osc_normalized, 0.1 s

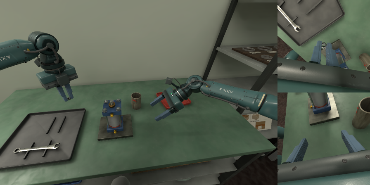R 493 -139 94, -1 77 -64, 100 0 -1, 85. L 526 228 191, -1 1 -100, 67 -74 -1, 13. Base. Camera 115 -11 501, 79 -10 -61, -13 -99 0

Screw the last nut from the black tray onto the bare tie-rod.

[0.000, 0.000, 0.000, 0.000, 0.000, 0.000, -0.55, 0.002, -0.166, 0.006, 0.004, 0.003, 0.239, 0.83, 0.000, 0.000, 0.000]
